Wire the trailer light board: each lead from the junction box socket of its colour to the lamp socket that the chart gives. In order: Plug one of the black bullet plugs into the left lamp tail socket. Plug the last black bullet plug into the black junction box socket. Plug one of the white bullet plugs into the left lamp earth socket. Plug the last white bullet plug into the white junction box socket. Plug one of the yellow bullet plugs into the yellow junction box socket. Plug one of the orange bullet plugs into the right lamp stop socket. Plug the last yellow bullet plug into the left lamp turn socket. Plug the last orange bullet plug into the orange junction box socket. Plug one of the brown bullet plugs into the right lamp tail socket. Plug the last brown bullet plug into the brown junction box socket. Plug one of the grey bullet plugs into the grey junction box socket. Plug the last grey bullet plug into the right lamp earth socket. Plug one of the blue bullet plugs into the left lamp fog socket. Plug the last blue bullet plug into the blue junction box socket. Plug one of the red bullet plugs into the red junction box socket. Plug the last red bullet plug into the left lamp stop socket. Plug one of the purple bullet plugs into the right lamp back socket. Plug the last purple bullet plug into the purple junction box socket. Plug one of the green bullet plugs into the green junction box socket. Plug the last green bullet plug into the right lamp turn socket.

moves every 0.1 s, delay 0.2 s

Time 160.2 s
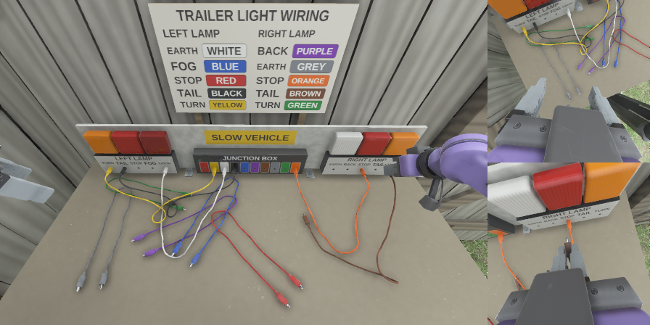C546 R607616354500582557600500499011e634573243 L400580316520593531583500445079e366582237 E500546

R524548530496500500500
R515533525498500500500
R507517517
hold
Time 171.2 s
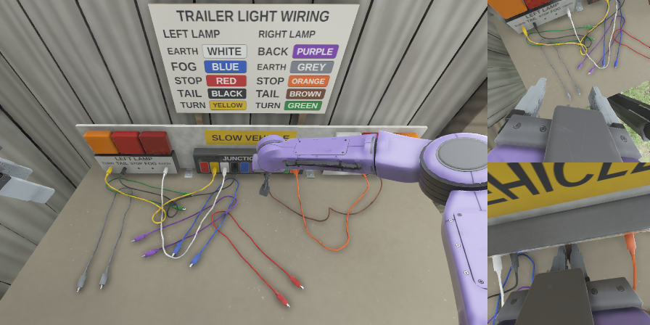C546 R519640377501587550600500499012e581558305 L400581316520593531583500445079e366582237 E500546

hold
R500501500500500500512 L500500500
hold
hold
hold
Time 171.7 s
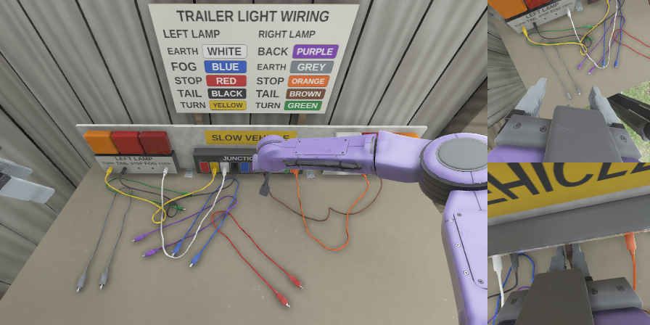C546 R519640377501587550600500499024e581558305 L400580316520593531583500445079e366582237 E500546

R500496497e503500499 L501503499500504500497
R500489494e507497497 L503509497501511499500
R504478487 L505519495501522499491
R510467478500498500500 L508529491502534499500
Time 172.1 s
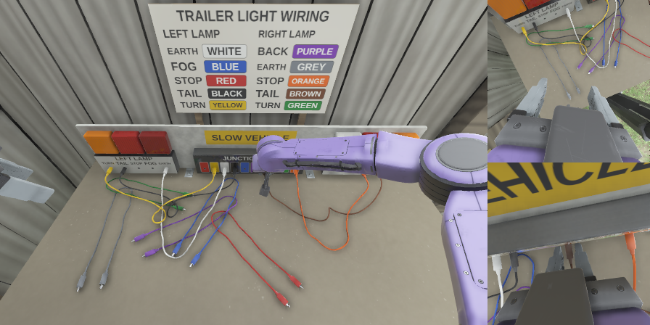C546 R519640377501587550600500499024e581558305 L400581315521593531582500443076e366582237 E500546

R522461469499496500508 L509536488501542498492e504518491
R537459463498493500500 L511540486501547498500e504518492
R551460459497490500510 L511541486501548498492e503512494
R559462457497488500500 L511541486501549497500e501506494
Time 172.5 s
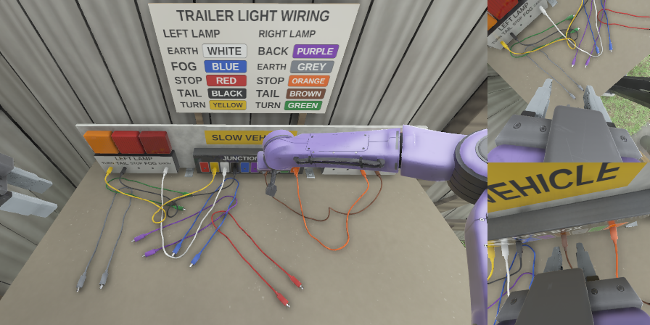C546 R523630370500587550600500502032e588553301 L403590313533592522557500418059e367587235 E500546

R561463456496488500507 L509541486501549497492
R562463455496488499500 L508541485500550497500
R561462455496488499507e560517431 L507541485500550497491
R561462455497487499500 L506541485500549498500
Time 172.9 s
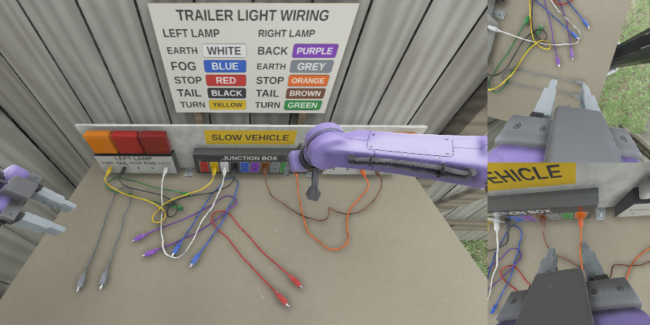C546 R541617356493588547599500514046e609548286 L406603308542591502505500400043e368590233 E500546

R562463455497487499507 L506541485500549498495
R563463455497487499500 L505542485499549498500
R563463455496487499507 L504542485498549498500
R562463455496487498500 L503541486498549498500
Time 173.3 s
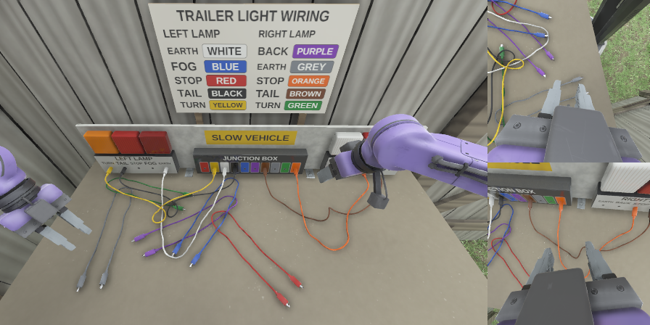C546 R561604342488589543596500528060e627555263 L408617303539589478452500413029e367588235 E500546

R561463456496487498507 L502541487498548498500
R562463456496487498500 L501539488498547498500e499451531
R560465458496488498506 L500534490499540499500
R555468462497489498500 L500526493499531499500
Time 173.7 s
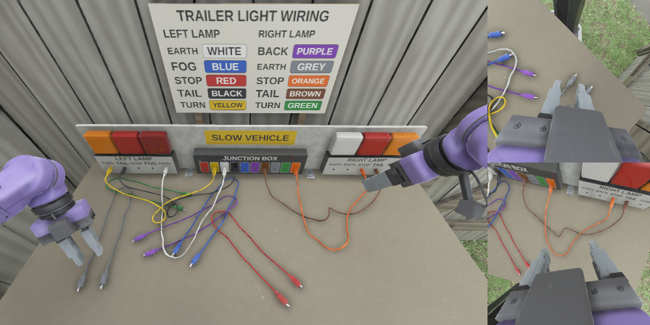C546 R581592327483591538591500541074e634570243 L409631299524587458413500451029e366580243 E500546

R544474469498491499500 L501517496500520499500
R532481477498494499500
R520488486498496499500
R510494493 L500500500500501500500
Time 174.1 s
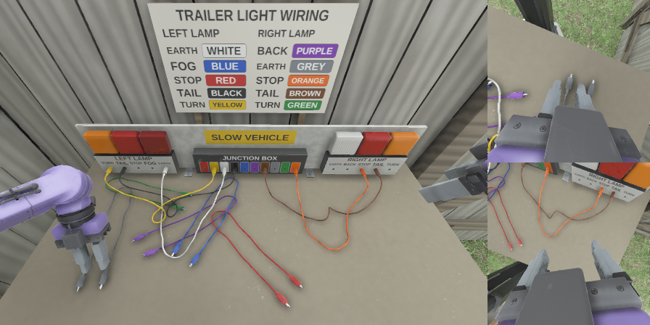C546 R598582315480592534586500551080e634580234 L409639296509587451402500483029e367567252 E500546

L500500500
hold
hold
hold
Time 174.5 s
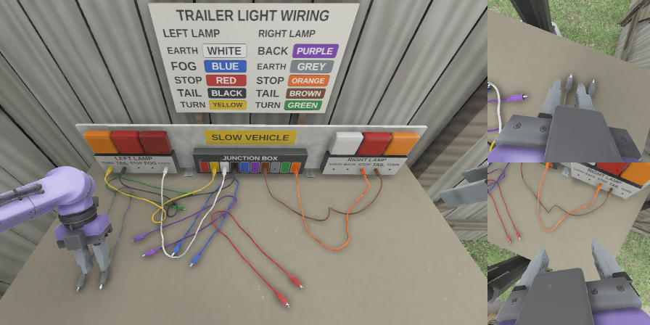C546 R601580313480593532584500554080e634581233 L409639296508587451401500485029e368566253 E500546

L499506499500501500500
L499513497501502500500
L498523496501503500500
L498529494501504500500
L498528495500504500500
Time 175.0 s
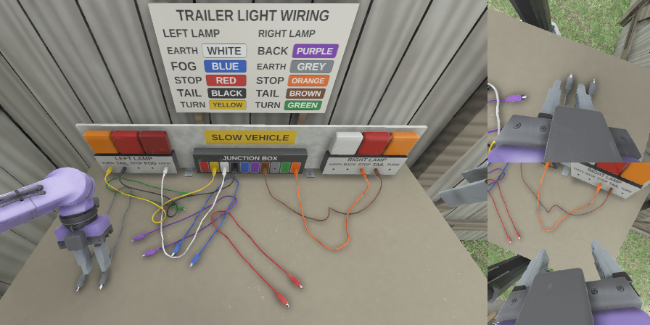C546 R601580313480593532584500554080e634581233 L409641296507587450401500485029e368566253 E500546

L498522496
L499513498500502500500
L499506499500501500470
hold
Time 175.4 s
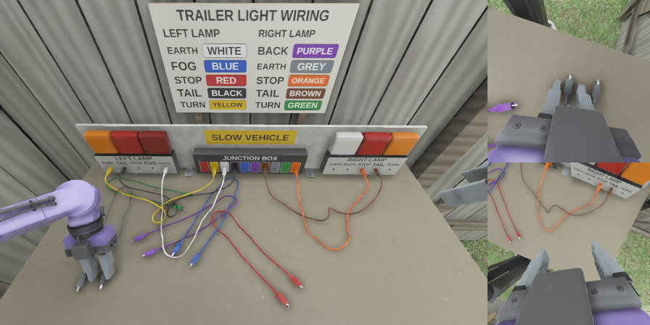C546 R601580313480593532584500554080e634581233 L408649294505587450401500490029e368566255 E500546

hold
hold
L500499500
L501491500
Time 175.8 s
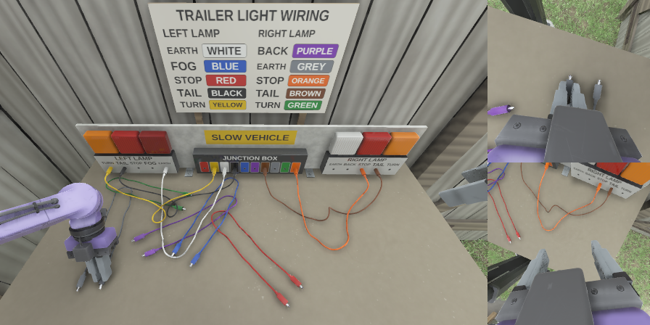C546 R601580313480593532584500554080e634581233 L408651294505587450400500490011e368566256 E500546

L501479500500499500500
L501461501499493500500
L500445502497486499500
L501432505493474498500
L501424508490464497500
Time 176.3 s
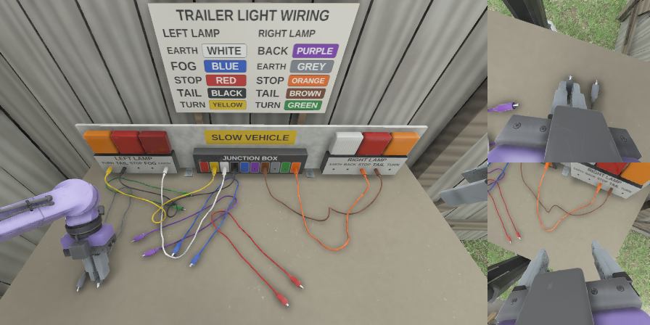C546 R601580313480593532584500554080e634581233 L408645294506587451401500489011e367567253 E500546

R500500500e501500500 L502420511488457495500e498521484
Re500499498 L502418513488453493500e498520486
L501418514489452491500e499513487
L501417515490451490500e499510485
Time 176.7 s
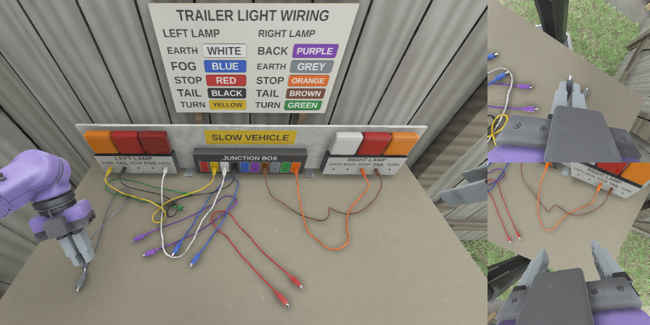C546 R601580313480593532584500554080e634581233 L409623297526582450411501455011e366574246 E500546

L501416516491451488500
L500416518492450487500
L500416520494450486500
L498416521496450486500
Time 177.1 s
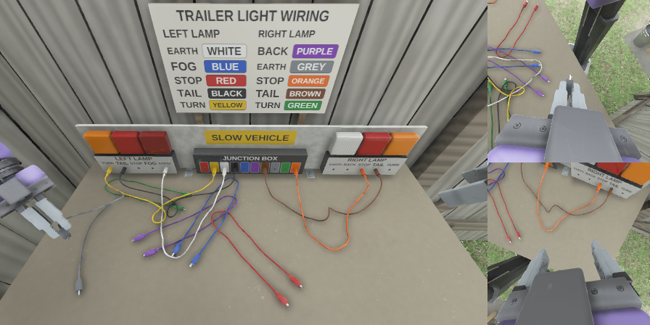C546 R601580313480593532584500554080e634581233 L410596302558574465447501415011e366578241 E500546

L497415522499450486500e500504490
L496415523501450486500e500499492
L494415525503450486500
L492415526505450486500
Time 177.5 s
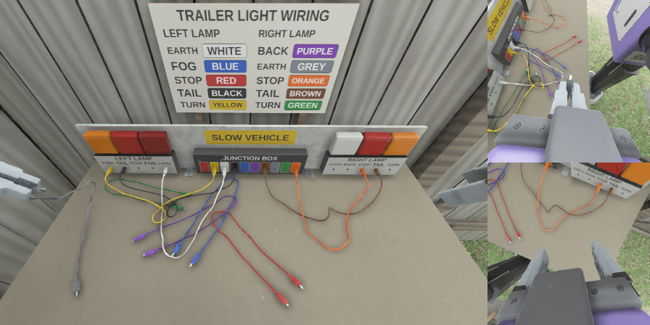C546 R601580313480593532584500554080e634581233 L409570308578563500499501400011e366581238 E500546

L490415526507450487500
L488415525509450488500
L487414524511450490500
L486414523512450491500
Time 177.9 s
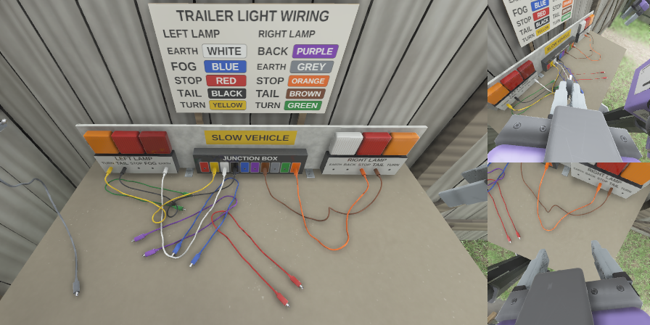C546 R601580313480593532584500554080e634581233 L407543316573551545552500415011e366579237 E500546

L485413522513450493500
L484413521514450494500
L483413519515450496500e511443525
L484415517516450498500e518439530
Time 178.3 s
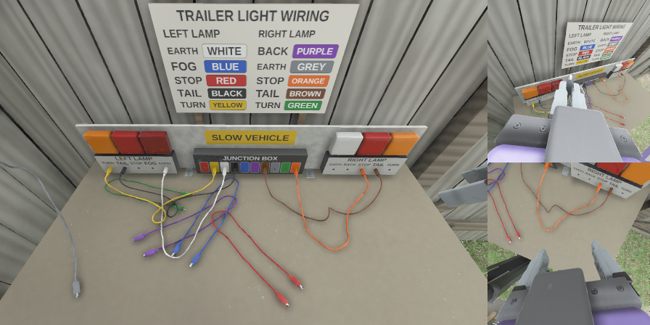C546 R601580313480593532584500554080e634581233 L402517324542538582589501455011e366569241 E500546

L493423514514456499500e524439534
L506434512512464500500e527444530
L527453508509477501500e526453524
L546471505506490501500e523463517
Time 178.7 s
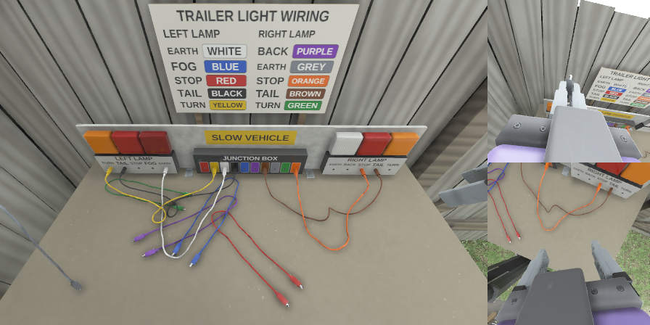C546 R601580313480593532584500554080e634581233 L397490330493524597600501507011e371550250 E500546

L563488502503501501500e519473512
L574499501501509500500e518478510
L580506500499513500500e517480510
L582508500499515500500e518480511
